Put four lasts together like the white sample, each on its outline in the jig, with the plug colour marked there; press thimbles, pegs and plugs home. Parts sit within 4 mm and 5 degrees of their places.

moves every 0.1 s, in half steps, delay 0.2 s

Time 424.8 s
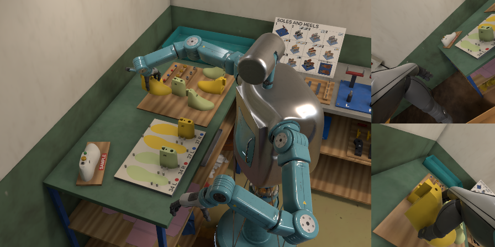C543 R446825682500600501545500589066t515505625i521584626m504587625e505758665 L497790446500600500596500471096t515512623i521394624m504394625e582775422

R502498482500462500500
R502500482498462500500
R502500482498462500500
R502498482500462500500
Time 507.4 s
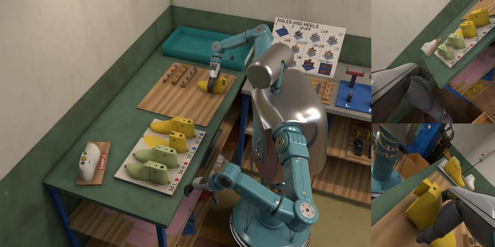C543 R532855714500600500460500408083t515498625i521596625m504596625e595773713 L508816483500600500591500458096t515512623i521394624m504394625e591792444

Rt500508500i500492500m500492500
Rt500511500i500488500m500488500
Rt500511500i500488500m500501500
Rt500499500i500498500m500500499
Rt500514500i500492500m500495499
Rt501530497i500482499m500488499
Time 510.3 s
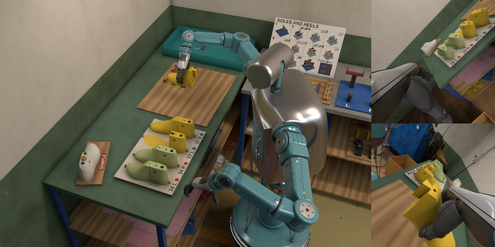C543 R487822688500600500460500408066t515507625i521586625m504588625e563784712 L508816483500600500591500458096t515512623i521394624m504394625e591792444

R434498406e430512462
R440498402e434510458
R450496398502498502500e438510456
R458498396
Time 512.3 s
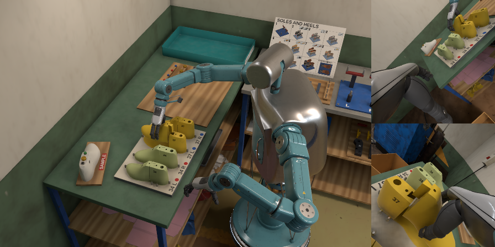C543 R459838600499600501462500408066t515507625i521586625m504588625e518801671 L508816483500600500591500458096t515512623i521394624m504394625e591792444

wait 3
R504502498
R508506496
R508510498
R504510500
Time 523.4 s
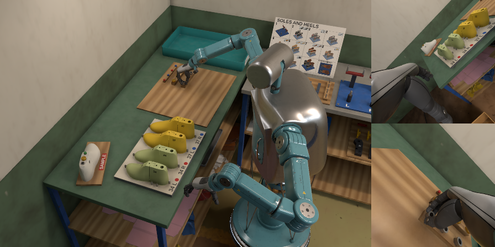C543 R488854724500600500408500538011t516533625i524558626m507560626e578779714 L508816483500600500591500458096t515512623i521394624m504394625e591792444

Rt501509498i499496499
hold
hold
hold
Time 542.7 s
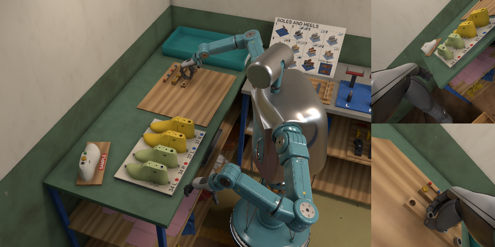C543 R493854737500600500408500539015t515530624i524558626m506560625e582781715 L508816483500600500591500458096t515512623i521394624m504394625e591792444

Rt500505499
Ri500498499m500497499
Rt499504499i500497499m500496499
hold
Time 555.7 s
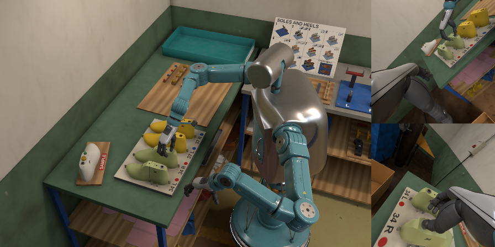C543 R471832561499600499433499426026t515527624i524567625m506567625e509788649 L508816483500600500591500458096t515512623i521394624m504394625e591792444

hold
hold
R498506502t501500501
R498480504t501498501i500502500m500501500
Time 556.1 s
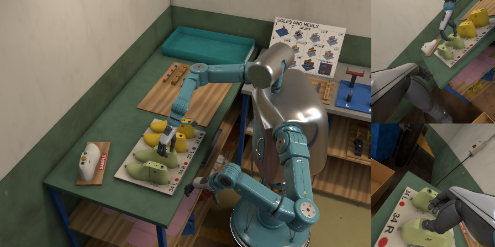C543 R471833561499600499433499426026t514526624i524567625m506567625e509788648 L508816484500600500591500458096t515512623i521394624m504394625e591792444

R498444510500502500500t501497501
R500418524m500501500
R502436558500506502500e510464552
R500470592498510500500t500500499e518482582
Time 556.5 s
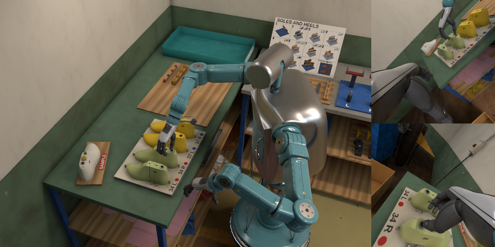C543 R471828562500600500432500427028t515525625i524569625m506568625e509786649 L508816483500600500591500458096t515512623i521394624m504394625e591792444

R497494612498512498500e528498596
R497500614500512498500
R499500612502512500500
R499500612502512500500
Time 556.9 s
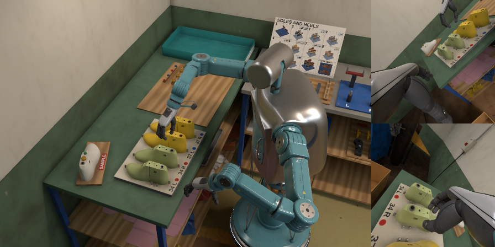C543 R471819579500600499428499431029t516525624i524569625m506569625e512781664 L508816484500600500591500458096t515512623i521394624m504394625e591792444

R499500614500514500500
R499500614500514498500
R499500614500512498500e560496572
R501502614502514500500e564494568
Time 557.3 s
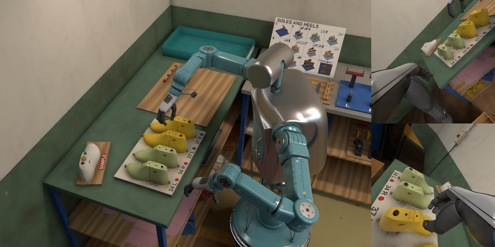C543 R470819603499600500421499438029t516525624i524569625m506569625e522783683 L508816483500600500591500458096t515512623i521394624m504394625e591792444

R503500614502516500500e566496560
R505500612500516498500
R507500612500516498500
R511502612500518500500
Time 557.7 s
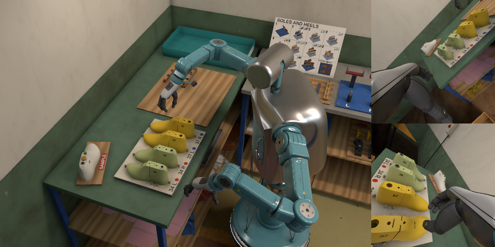C543 R471819627499600500415499447029t516525624i524569625m506569625e536782697 L508816483500600500591500458096t515512623i521394624m504394625e591792444

R511500612500520500500
R515500612502520500500
R517500614502520500500
R519500612500522500500
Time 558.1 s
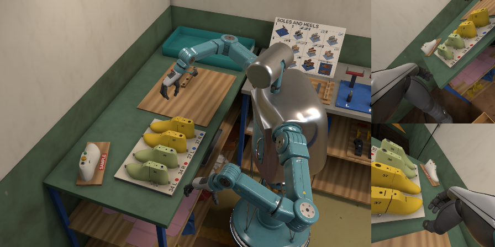C543 R473819651499600499409499458029t516525624i524569625m506569625e551782707 L508816483500600500591500458096t515512623i521394624m504394625e591792444

R521500612500524498500
R523500610500524498500
R523500610500526500500
R527500610500526500500
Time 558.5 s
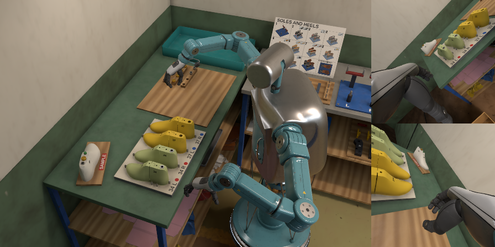C543 R477819675500600499404499473029t516525624i524569625m506569625e566781712 L508816483500600500591500458096t515512623i521394624m504394625e591792444

R529500610502528500500e550498508
R531500608502528500500e546502504
R531500608500528500500e542502502
R533500608500528500500
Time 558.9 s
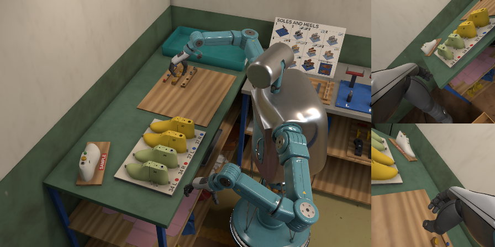C543 R482819696500600499401499490029t516525624i524569625m506569625e578779714 L508816483500600500591500458096t515512623i521394624m504394625e591792444

R533502608500530500500
R533504608502530498500
R534516606502528498500
R532534600502526500500
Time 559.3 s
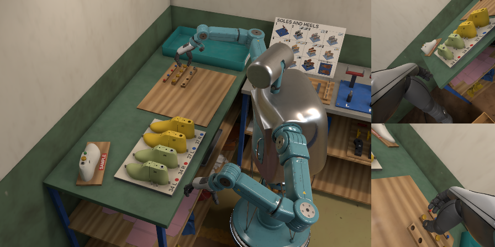C543 R489819719499600499401499511029t516525624i524569625m506569625e586779715 L508816483500600500591500458096t515512623i521394624m504394625e591792444

R528558586500524500500
R522578568500518500500
R512588544502512500500
R506586524502506500500
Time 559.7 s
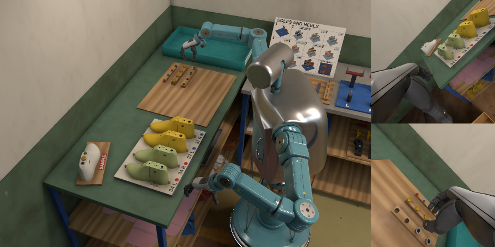C543 R497826743500600499405500533029t516525624i524569625m506569625e588779714 L508816483500600500591500458096t515512623i521394624m504394625e591792444

R502570510
R502548504e494508500
R500524500e498508500
R500508498
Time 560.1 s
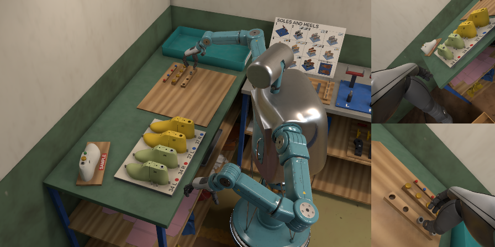C543 R499842749500600500407500538029t516525624i524569625m506569625e586780715 L508816483500600500591500458096t515512623i521394624m504394625e591792444

R500500498500502500500
R500500500
hold
R500500500
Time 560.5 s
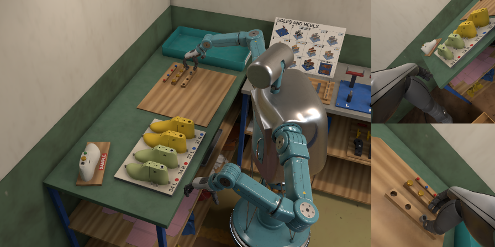C543 R499846750500600500408500538029t516525624i524569625m506569625e586781715 L508816483500600500591500458096t515512623i521394624m504394625e591792444

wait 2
R500518498
R500536498500498500500
R500538500
R502528502
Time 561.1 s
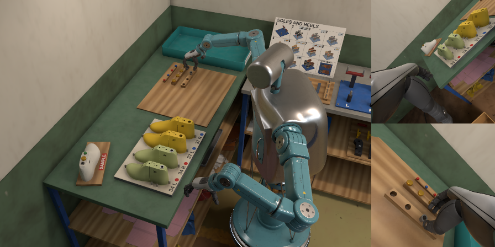C543 R499848749500600500408500538029t516525624i524569625m506569625e586781715 L508816483500600500591500458096t515512623i521394624m504394625e591792444

R500516500
hold
hold
Rt499501500i500498500m500497500
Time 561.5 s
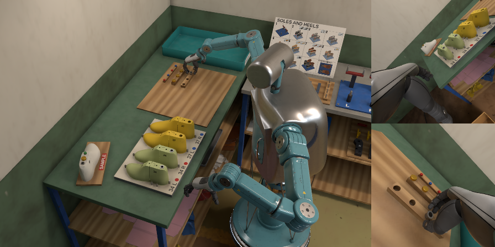C543 R499854749500600500407500538029t516525624i524569625m506569625e584781715 L508816483500600500591500458096t515512623i521394624m504394625e591792444

Rt499504500i500495500m500495500
Rm500495500
Rt500503500i500495500m500495500
Rt500503500i500495500m500495500
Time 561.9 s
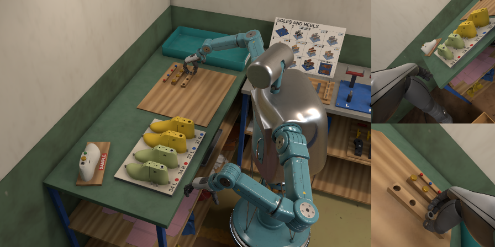C543 R499854749500600500407500538024t515527624i524566625m506565625e583781715 L508816483500600500591500458096t515512623i521394624m504394625e591792444

Rt500503500i500495500m500495500
Rt500503500i500495500m500495500
Rt500503500i500495500m500495500
Rt500499500i500498500m500495500
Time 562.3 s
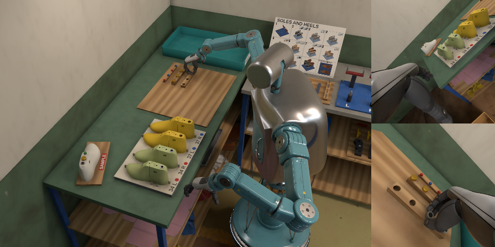C543 R499854749500600500407500538015t515530624i524560625m506559625e584781715 L508816483500600500591500458096t515512623i521394624m504394625e591792444

Rt500503499i499499499m500499499
Rt501508498i499498499m500499498
Rt501510498i499497499m500498498
Rt500507498i499498499m500498499
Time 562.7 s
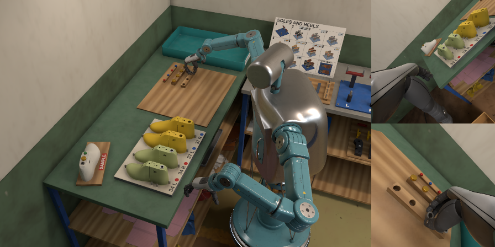C543 R499854749500600500407500538012t515530624i524558625m506556625e584781715 L508816483500600500591500458096t515512623i521394624m504394625e591792444

Ri499496499m500497499
Rt500505499i499495499
hold
hold
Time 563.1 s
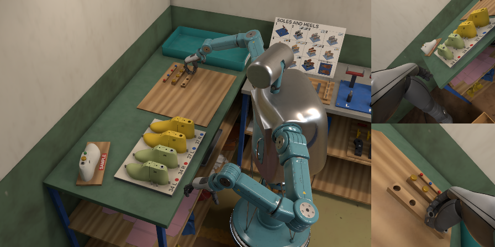C543 R499854749500600500407500538009t515533624i524558625m507557625e584781715 L508816483500600500591500458096t515512623i521394624m504394625e591792444

R500476500t500507498
R500450500
R502420500
R502402498
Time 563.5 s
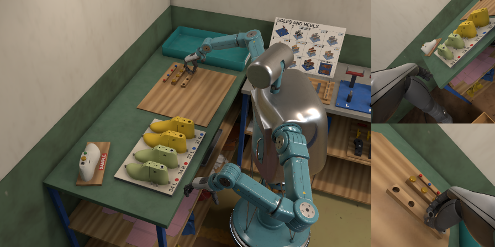C543 R499852749500600500407500538009t515532624i524557626m507556625e584781715 L508816483500600500591500458096t515512623i521394624m504394625e591792444

R498392488500498500500
R498394474500494500500t501507498m499496499e516496498
R494412446500488500500t501508498i499495498e516502498
R492436418500482500500
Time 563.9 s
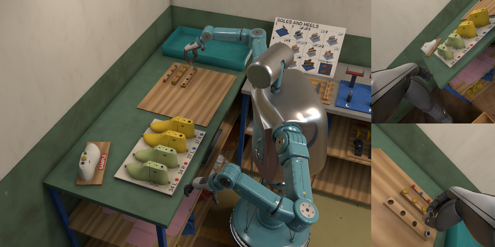C543 R499830748500600500407500537009t515533624i524557626m507556625e588779714 L508816483500600500591500458096t515512623i521394624m504394625e591792444

R490464398500478500500
R491488390500476498500m500497498
R491498386498474498500
R491500384498474500500
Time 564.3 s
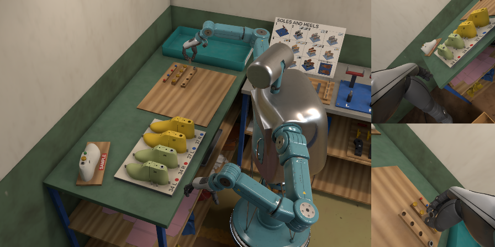C543 R497818733499600501403499526008t515533624i524557625m506555625e591779714 L508816483500600500591500458096t515512623i521394624m504394625e591792444

R491500384498474500500
R491502386498474500500e480506502
R491502386498474500500e472508502
R491500384498474500500e464506502
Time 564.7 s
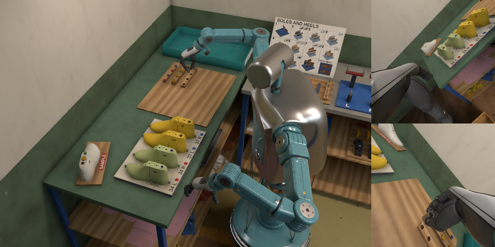C543 R495818705500600501400500505008t515533624i524557625m506555625e591778714 L508816483500600500591500458096t515512623i521394624m504394625e591792444

R491500384500474500500
R491500386500476500500
R491500386498476500500
R489500386498474498500
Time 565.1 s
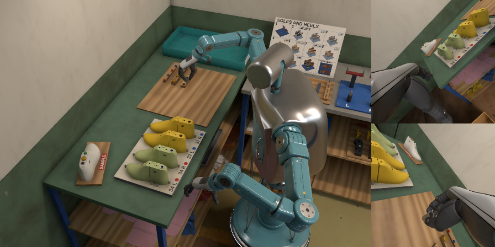C543 R493818681499600501401499486008t515533624i524557625m506555625e584779715 L508816483500600500591500458096t515512623i521394624m504394625e591792444

R489500386500474500500
R491500386500474500500
R491500386498474500500
R491500386498474500500
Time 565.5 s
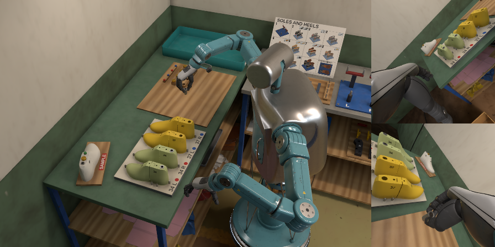C543 R491818660500600501404500471008t515533624i524557625m506555625e569780713 L508816483500600500591500458096t515512623i521394624m504394625e591792444

R491500386500476500500e408502462
R491500386500476500500
R491498386500474500500
R491500386500474500500
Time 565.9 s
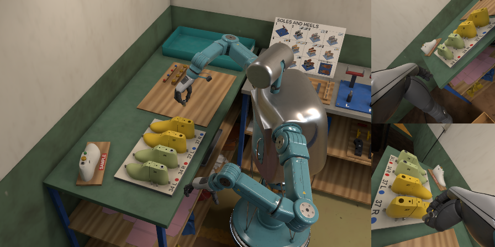C543 R489818632500600501413500451008t515533624i524557625m506555625e550782707 L508816483500600500591500458096t515512623i521394624m504394625e591792444

R491500386498474500500
R491500388498476500500e426498428
R491502392498476502500
R492504404500478502500
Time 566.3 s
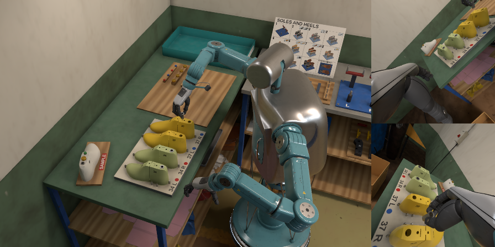C543 R487818611500600501422501438008t515533624i524557625m506555625e531783693 L508816483500600500591500458096t515512623i521394624m504394625e591792444

R496512436500486500500
R498520470t500509497m500498499
R500516492498498502500
R500506498t500507498i500496499m500499500
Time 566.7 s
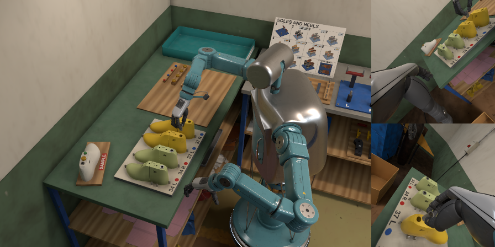C543 R485819591500600501432501427008t515533624i524557625m506555625e519783679 L508816483500600500591500458096t515512623i521394624m504394625e591792444

Rt500505499i500497499
hold
hold
Rt501505499
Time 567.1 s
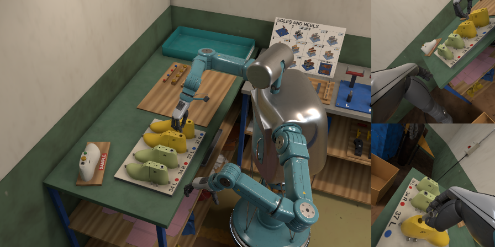C543 R485821590499600500433500426009t514533624i524557625m506557625e519784678 L508816483500600500591500458096t515512623i521394624m504394625e591792444

hold
hold
hold
R500510502
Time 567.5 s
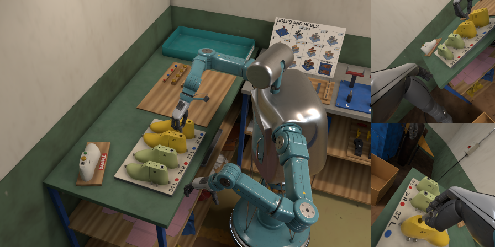C543 R485821590499600500433499426009t514533624i524557625m506557625e519784678 L508816483500600500591500458096t515512623i521394624m504394625e591792444

R500520502500500502500
R500524502
R498520500500500502500
R500520500
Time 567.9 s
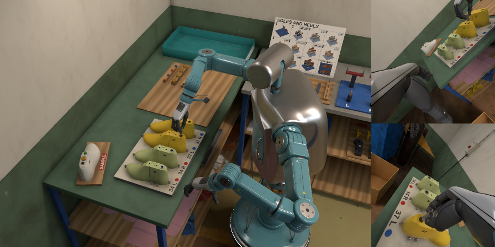C543 R485824590498600500433499426009t514533624i524557625m506557625e519786679 L508816483500600500591500458096t515512623i521394624m504394625e591792444

R500518500500502502500
R500512500500510500500
R500506500500520500500
R500504500500524500500
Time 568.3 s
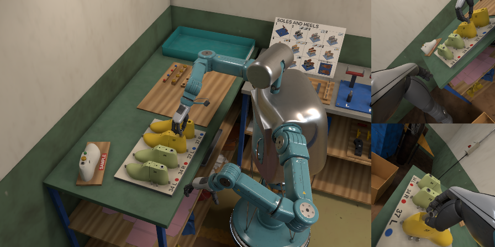C543 R485828590498600500432498427009t514533624i524557625m506557625e520788679 L508816483500600500591500458096t515512623i521394624m504394625e591792444

R500504500500526500500
R500502500500526500500e492494488
R500500500500522500500
R500500500500514500500
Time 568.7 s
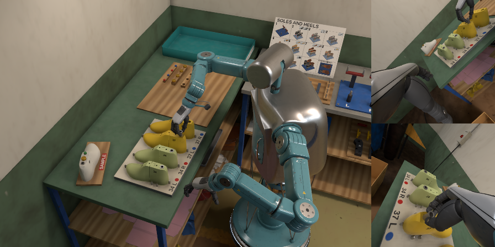C543 R485829590498600500420498441009t514533624i524557625m506557625e519789677 L508816483500600500591500458096t515512623i521394624m504394625e591792444

hold
hold
hold
R500500500500496500500
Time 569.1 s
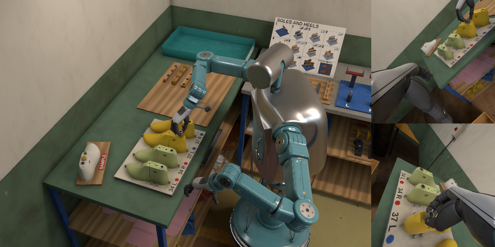C543 R485829590498600500415498448009t514533624i524557625m506557625e518788676 L508816483500600500591500458096t515512623i521394624m504394625e591792444

R500502500500492500500
R500504500500490500500
R500504500500490500500
R500502500500490500500
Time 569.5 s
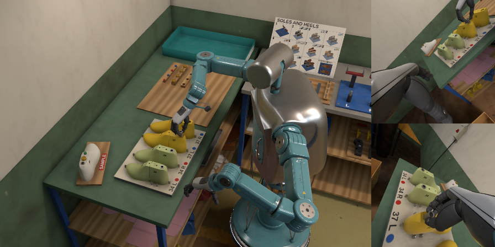C543 R485829590498600500417498445009t514533624i524557625m506557625e518788676 L508816483500600500591500458096t515512623i521394624m504394625e591792444

R500502500500492500500
R500504500500492500500
R500504500500490500500t502505499i499496499
R500502500500490500500
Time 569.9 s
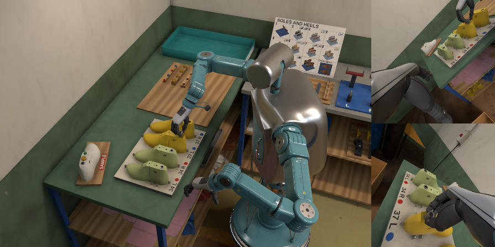C543 R485830590498600500420498440009t514533624i524557625m506557625e519788677 L508816483500600500591500458096t515512623i521394624m504394625e591792444

R500502500500490500500
R500504500500490500500
R500504500500492500500
R500502500500492500500
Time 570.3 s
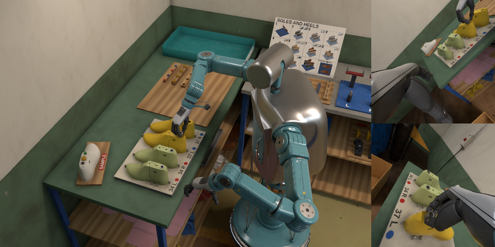C543 R485830590498600500425498434009t515533624i524557626m506556625e519789678 L508816483500600500591500458096t515512623i521394624m504394625e591792444

R500502500500490500500
R500502500500490500500
R500502500500492500500
R500502500
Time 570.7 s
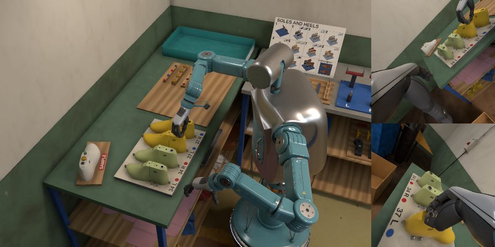C543 R485831590498600500430498429009t515533624i524557626m506556625e520789679 L508816483500600500591500458096t515512623i521394624m504394625e591792444

hold
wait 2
Rt500503499i499498499m500499499
Rt499500500i500499500m500499500
Rt500499500i500501500m500501500
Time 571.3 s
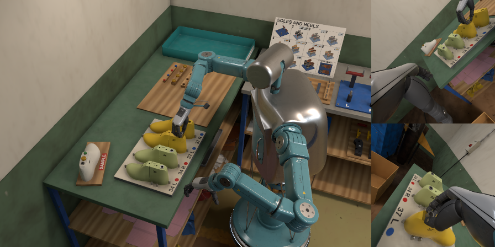C543 R485831590498600500432498427009t515533624i524557626m506556625e520789679 L508816483500600500591500458096t515512623i521394624m504394625e591792444

Rt500498500i500502500m500502500
Rt500498500i500503500m500503500
Rt500497500i500503500m500504500
Rt500494500i500508500m500509500
